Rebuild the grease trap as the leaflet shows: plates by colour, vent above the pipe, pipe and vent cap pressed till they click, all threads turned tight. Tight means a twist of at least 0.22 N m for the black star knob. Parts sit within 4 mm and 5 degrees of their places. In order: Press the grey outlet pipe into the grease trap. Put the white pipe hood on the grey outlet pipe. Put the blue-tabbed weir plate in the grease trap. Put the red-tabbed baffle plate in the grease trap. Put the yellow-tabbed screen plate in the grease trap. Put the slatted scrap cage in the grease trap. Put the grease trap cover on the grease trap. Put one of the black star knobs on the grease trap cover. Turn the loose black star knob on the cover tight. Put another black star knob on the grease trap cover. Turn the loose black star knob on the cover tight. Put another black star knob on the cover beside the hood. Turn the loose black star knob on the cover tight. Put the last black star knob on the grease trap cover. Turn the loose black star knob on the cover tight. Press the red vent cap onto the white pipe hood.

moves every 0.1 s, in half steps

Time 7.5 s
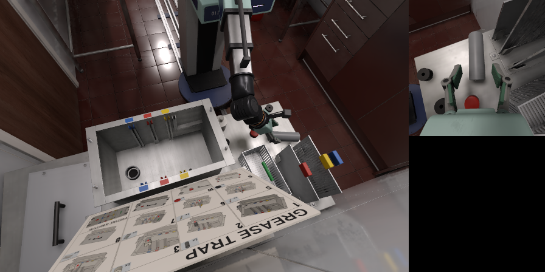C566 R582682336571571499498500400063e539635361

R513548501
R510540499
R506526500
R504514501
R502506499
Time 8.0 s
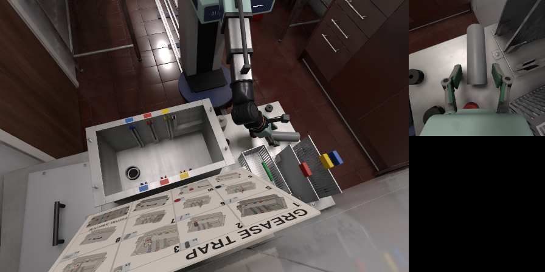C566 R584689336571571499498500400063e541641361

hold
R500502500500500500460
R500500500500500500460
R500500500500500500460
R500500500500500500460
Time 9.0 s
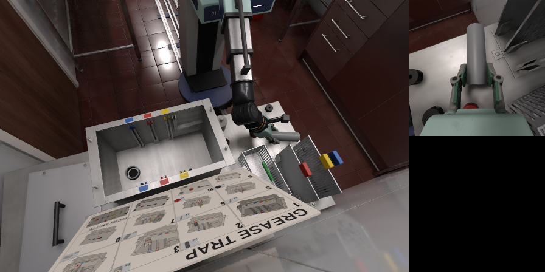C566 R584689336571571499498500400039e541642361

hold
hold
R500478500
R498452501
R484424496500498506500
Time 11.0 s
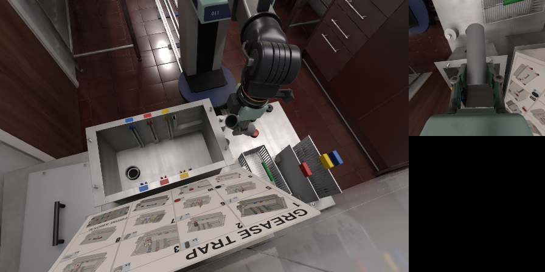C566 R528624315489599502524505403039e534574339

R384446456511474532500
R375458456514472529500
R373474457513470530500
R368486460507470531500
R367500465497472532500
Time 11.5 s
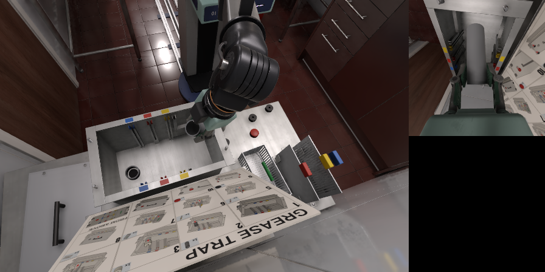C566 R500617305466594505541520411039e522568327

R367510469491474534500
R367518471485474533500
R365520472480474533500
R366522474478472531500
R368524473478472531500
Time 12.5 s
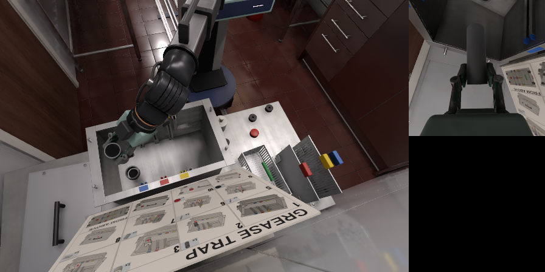C566 R450634294436570468561520423039e493593337

R487606497497496503500
R498594499498498501500
R500574500
R502548499
R500526500
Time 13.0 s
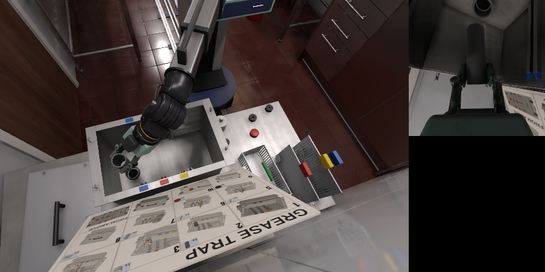C566 R449651294436569466561519423039e491610338

hold
hold
hold
R502518501
R502536501
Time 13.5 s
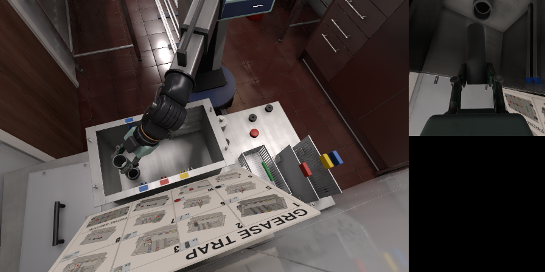C566 R449653294436569466561519423039e491611338

R502552499
R502554499
R502548499
R500536500
R500524500
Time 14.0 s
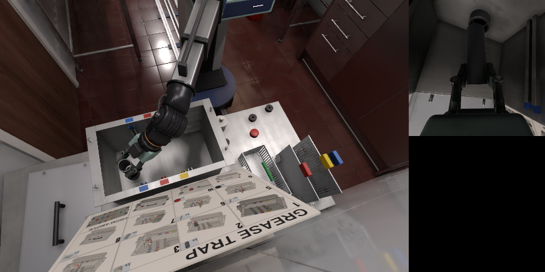C566 R450663294436569466561519423039e492620338

R500516500
R501510498
R503506495
R506502492
R507502494499500498500
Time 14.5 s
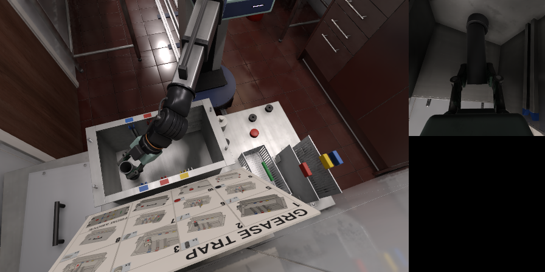C566 R450665293436569466561519423039e492623337

R503500497495500495500
R499502502492500492500
R495502505487500489500
R494502508487500489500
R493504510484500488500
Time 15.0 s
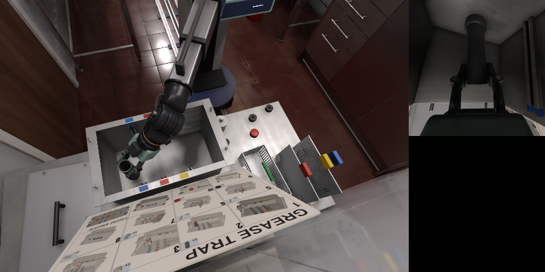C566 R449665294440570462562511422039e490622340

R491506511484500488500
R491506511487500489500
R493506510492500492500
R496504507495500495500
hold
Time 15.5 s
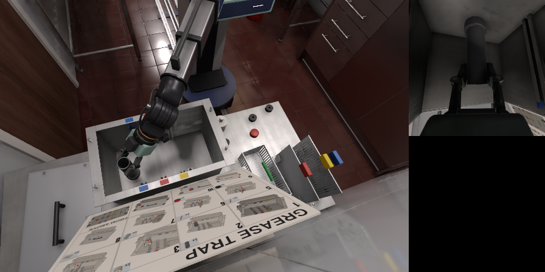C566 R448666296445571456563500422039e486623345

hold
hold
hold
R500510500
R500520500
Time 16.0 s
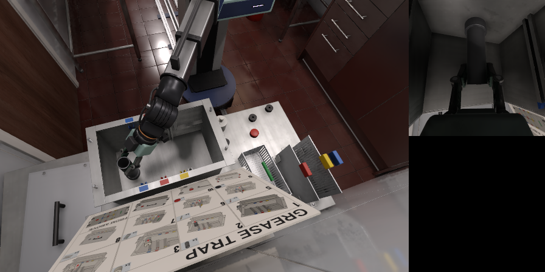C566 R448667297445571456563500422039e486623346

R500524500
R500524500
R500520500
R500528500
hold
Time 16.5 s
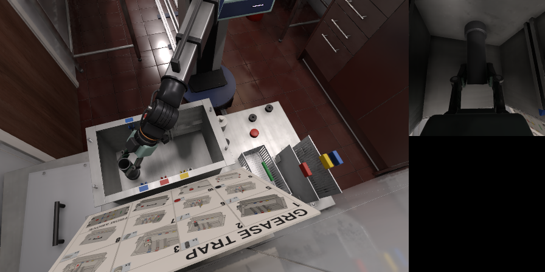C566 R448669297444569455563500422039e486626346

hold
R500526500
hold
R500518500
R500508500
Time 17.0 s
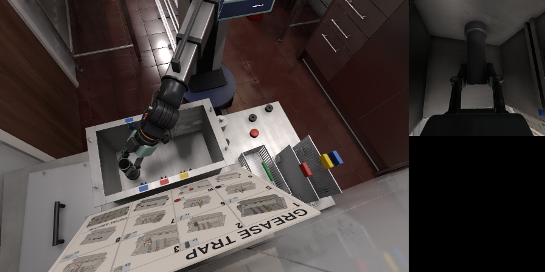C566 R448669297444569454563500422039e486627346

R500500500
R500492500
R500490500
hold
hold
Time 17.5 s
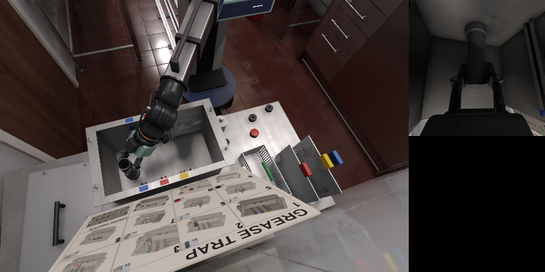C566 R447669296445571456563500422039e486625346

R502494501
R502498501500500500523
hold
hold
R501502502
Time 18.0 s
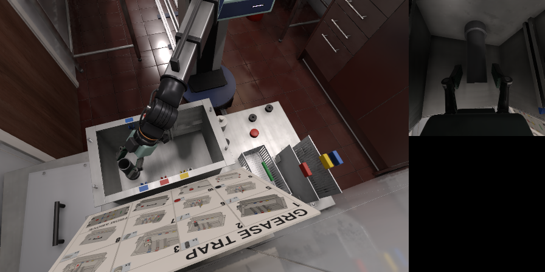C566 R448669297445571456563500422062e486625346

hold
hold
R500498500
R505478505
R513452509
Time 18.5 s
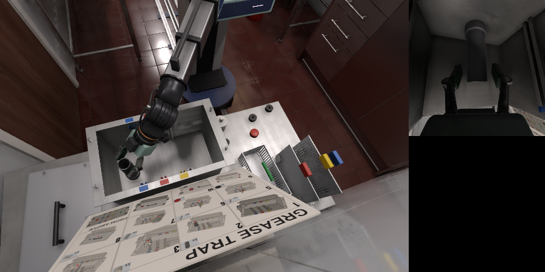C566 R448667297445571456563500422062e486624346

R530422517496498501500
R548404522492492502500
R575402529484486502500
R599412532478480502510
R612424535474478503500
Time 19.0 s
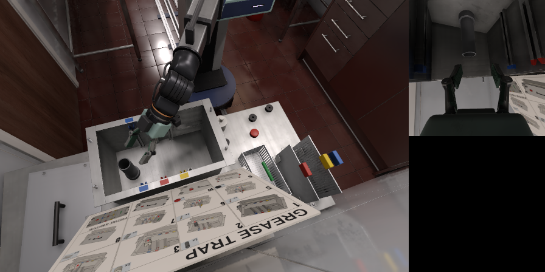C566 R462648302449565444569493428062e496610356

R617430538474478503500
R618438543479484506500
R618444550485490506500
R616454558492502508500
R615466567501512510500
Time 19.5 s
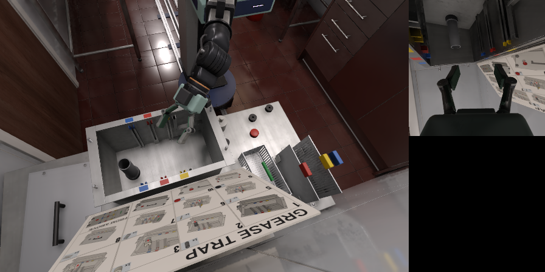C566 R488635313450555433575488435072e516604375

R615476576510522514500
R612484580516530514500
R609494585518536514500
R607506586520536513500
R604524587519530509500
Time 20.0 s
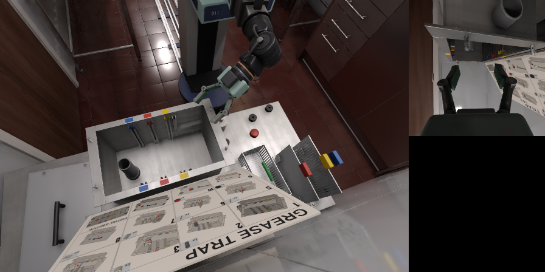C566 R512633331432556453559504419072e544601382

R599544584516522504500
R587570579512512497500
R576592570506504492500
R560610558501494487500
R547616547498486484500
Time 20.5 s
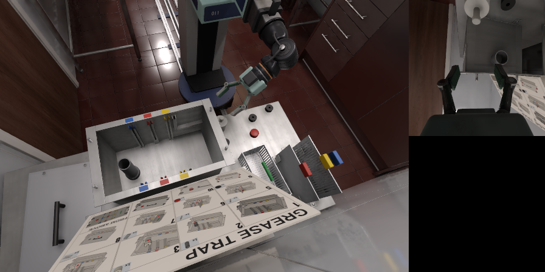C566 R530651347432560459555506417072e560612392

R531602535496484485500
R522580525496484487500
R513550515
R506526507
R502510501
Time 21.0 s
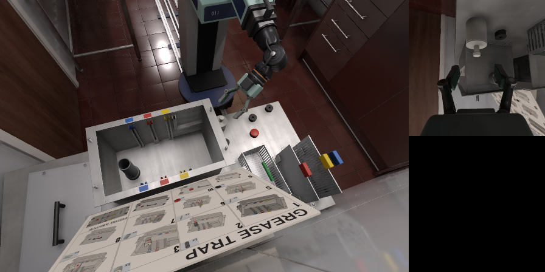C566 R533664351440564452562500422072e560623402

R500504500
hold
hold
R495518497
R492538494
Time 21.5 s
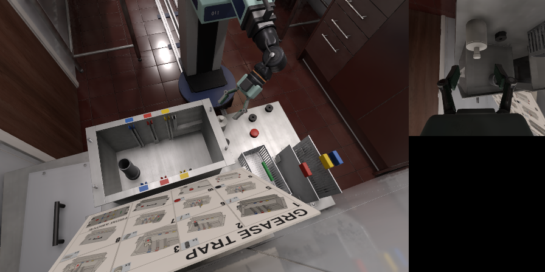C566 R533666351440564452562500422072e559624401

R487556491500498500500
R487564489
R485562490
R487560489
R487552489
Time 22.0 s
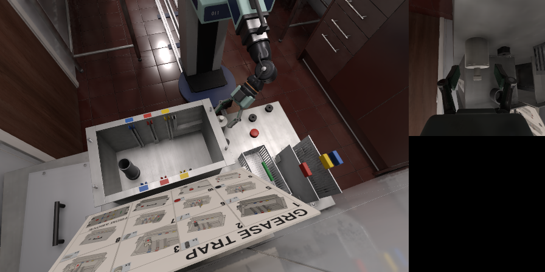C566 R530679349440564452563500422072e557634399

R489544491
R492532494
R497520497
hold
hold
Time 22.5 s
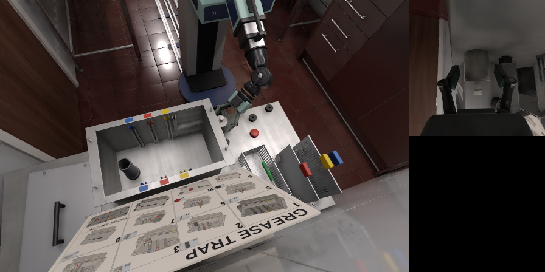C566 R529685348440564452563500422072e556640398

hold
R500500500499500498460
R500500500500500500460
R498500501500500500460
R500500500500500500460
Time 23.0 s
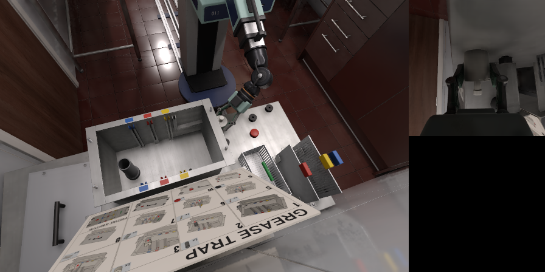C566 R529685348440564452563500422051e556640398

R500500500500500500490
R500500500500500500490
R500500500500500500490
hold
hold
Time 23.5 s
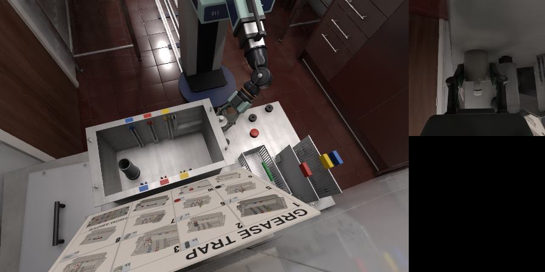C566 R529685348440564452563500422051e556640398

hold
hold
R500478500
R499452498
R501420496501504498500
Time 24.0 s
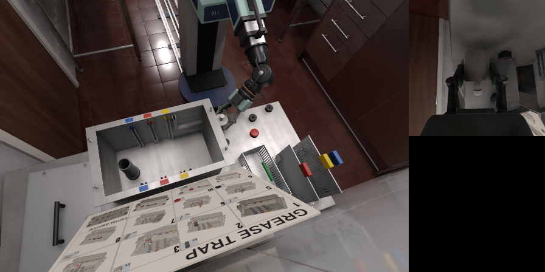C566 R529682347440564452563500422051e556637398

R504400491501508496500
R507384481498512492500
R509376473497516488500
R510372468496518487500
R509370464498520486500
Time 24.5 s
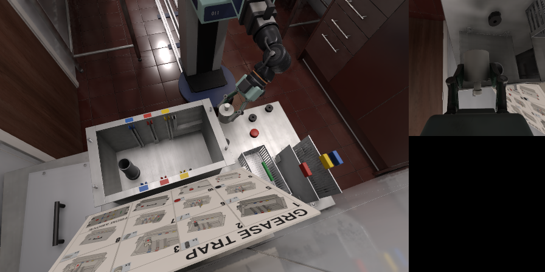C566 R530654343441569458554495416051e557615392

R504370463498520486500
R497374459498518486500
R478382450499512488500
R456396442501506489500
R426424436504496493500
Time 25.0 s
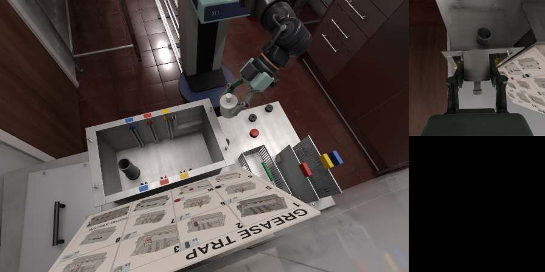C566 R528630334444574463545490411051e554591379

R404456434507488496500
R390488435508480500500
R383512440511476501500
R382526442510472506500
R380530445510472506500
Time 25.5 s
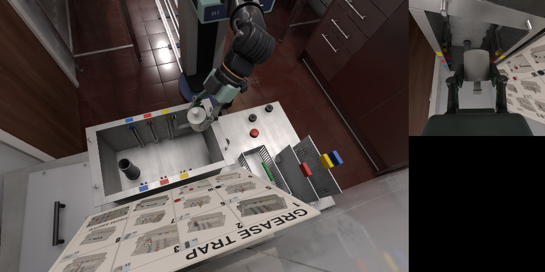C566 R502628319451578461559496419051e532586367

R380528445509476510500
R378524445508480512500
R378520443506486515500
R378514443504492520500
R378508443502500522500
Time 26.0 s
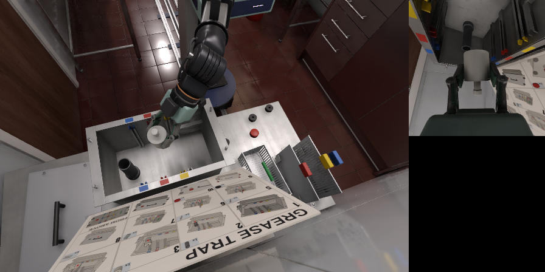C566 R478632307449575459568506427051e510591356

R378508443501504525500
R380512443499506527500
R387524447499508525500
R416550459499506519500
R449574473497504513500
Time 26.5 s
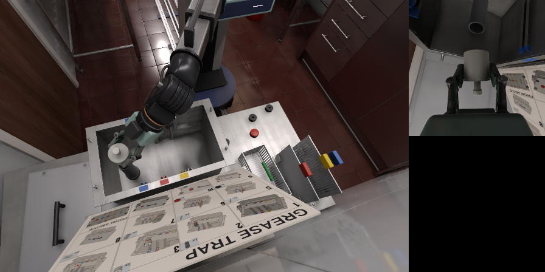C566 R452638295434565461562518424051e496600342

R478580488
R493570496
R498546501
R501526502
hold
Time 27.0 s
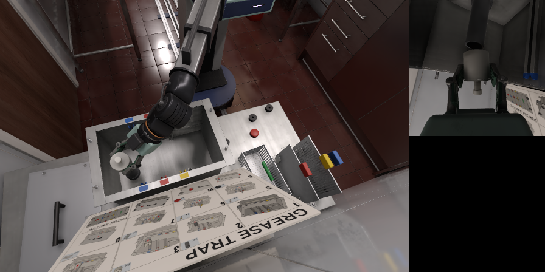C566 R450650294433563461562519424051e494613341

hold
hold
R500508500
R500516500
R500518500
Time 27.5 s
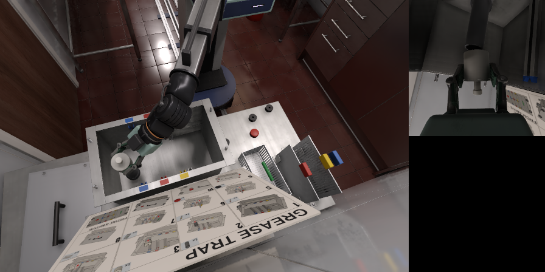C566 R450652294433563461562519423051e494614341

R500516500
R499510502502500499500
R497506503
R493504506
R492502508498500499500
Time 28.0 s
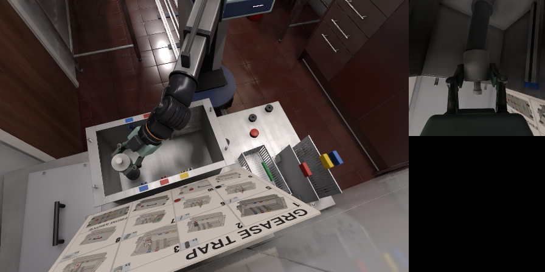C566 R449654295433563462562519424051e494616341

R493502510495500497500
R493502510490500494500
R494504508487500491500
R494504508487500489500
R495504505487502489500
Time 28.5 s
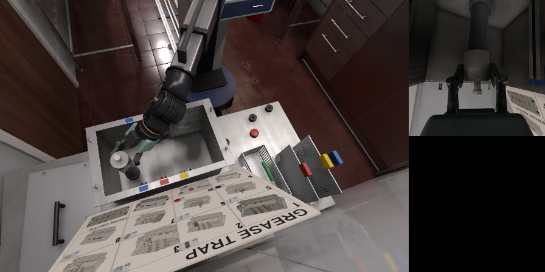C566 R448655296437564456563509423051e491616345

R497506505488502489500
R499506502489500491500
R500506500492500494500
R500504500
hold
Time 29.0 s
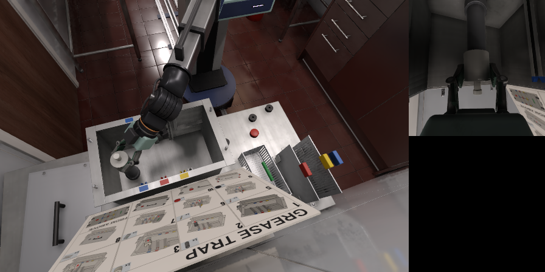C566 R448656297440564452562501422051e489617348

hold
hold
R500518500
R500534500
R500542500
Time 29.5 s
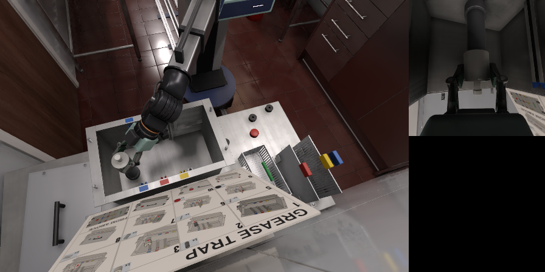C566 R448659297440564452562501422051e489619348

R500538500
R500526500
R500518500
hold
R500504500499500498521
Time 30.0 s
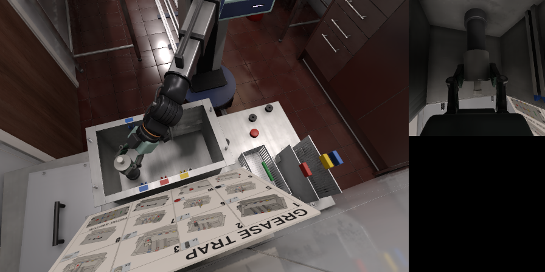C566 R448664297440564452562500422051e489624348

hold
hold
hold
hold
hold
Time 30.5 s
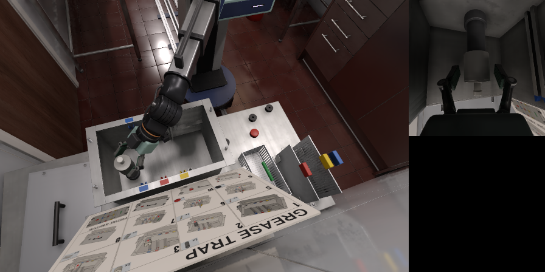C566 R448664297440564452562500422072e489624348

hold
hold
R505478505
R513452509
R524418518500502500500
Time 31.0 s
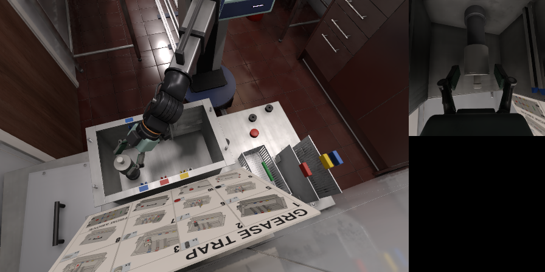C566 R449659298440564452562500422072e489621349

R534396526499506496500
R550388536499516490500
R563392547498528486500
R573398552496536480500
R580402554494540479460
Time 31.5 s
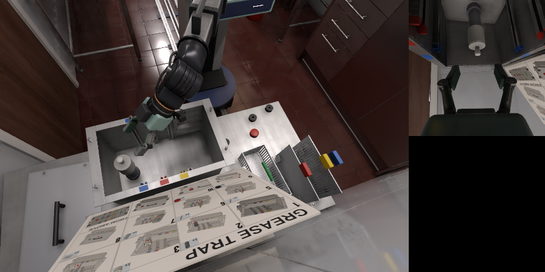C566 R461636307439569461548493413072e499600353

R582404554493542477460
R585408551492542477460
R590418545492542477460
R594430540491540476472
R602446531492538471500
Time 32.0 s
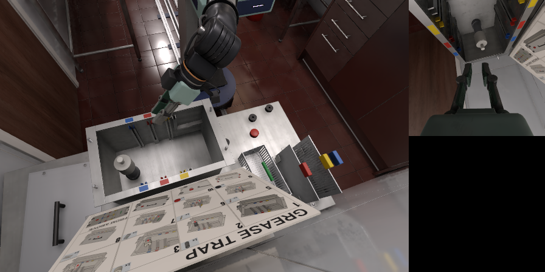C566 R481618317443578474518481403022e514579356

R610458523491536469500
R618474514491534467500
R624488506488532466500
R629504499488530464500
R633516492487528462500
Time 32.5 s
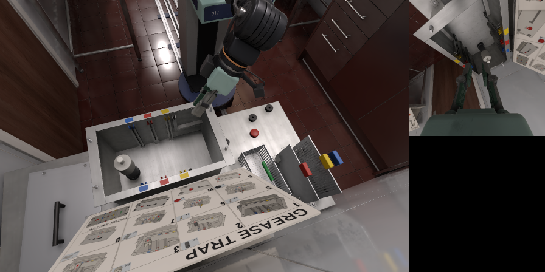C566 R507613320458589479488472405022e529569356

R635526485485526461500
R636530482483526461500
R636530482483526461500
R634530483483526461500
R634530481483526461500
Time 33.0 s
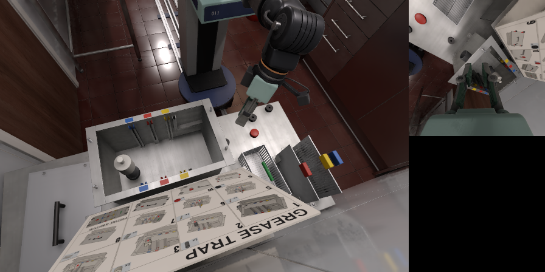C566 R534619317478594475464468412022e544571355

R632528481481526464500
R628526482483528463500
R626526483483528463500
R622524482483528463500
R618524483483528463500
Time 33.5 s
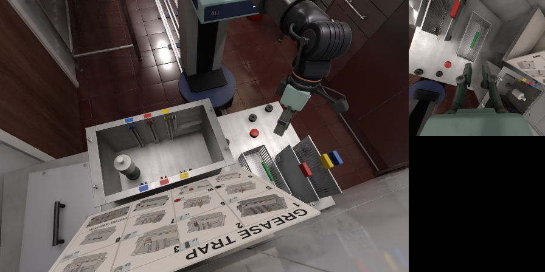C566 R562625313497594465439471426022e558576357

R614520484483528463500
R612520483486530465500
R608520484486530465500
R605518483486528465500
R602516486483528463500
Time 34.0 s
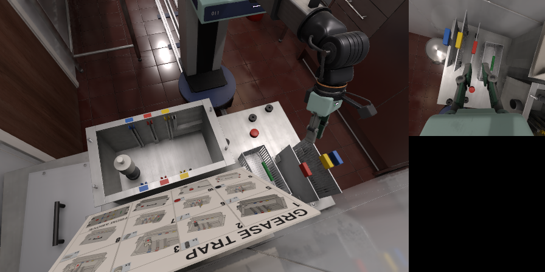C566 R586629310512588454418483445022e571583359

R599516484483528463500
R596514485481528464500
R589512485482526468500
R574512489484522473500
R558508492488516479500
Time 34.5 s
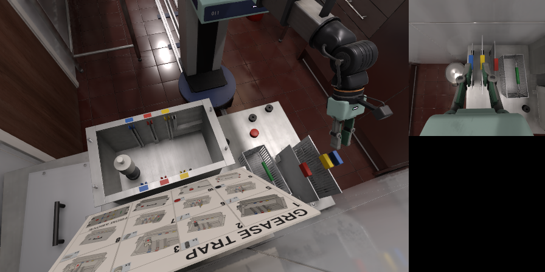C566 R607632306523576439406500466022e584591364

R534504495492510488500
R518502497496504493500
hold
hold
hold
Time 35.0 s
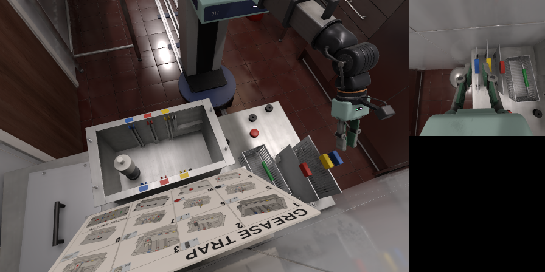C566 R611633306524573436405504468022e587593365

R502518499
R505534496
R507552494
R508558492
R506558490
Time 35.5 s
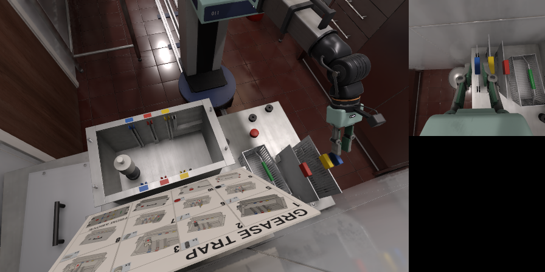C566 R612641305524573436405504468022e587599364

R506554490
R506548490
R504538491
R504526493
R501516496
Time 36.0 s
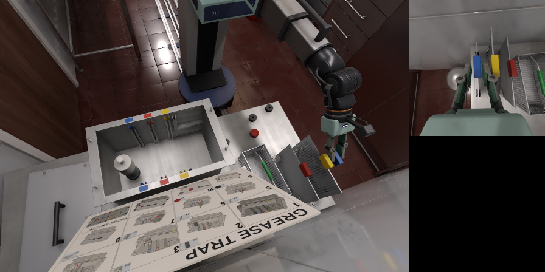C566 R613650303524573436405504468022e588607362

hold
hold
hold
R500500500498500501478
hold
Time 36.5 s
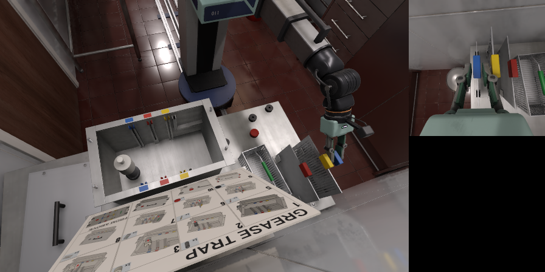C566 R613651303524573436405504468021e589608362

hold
hold
hold
hold
hold
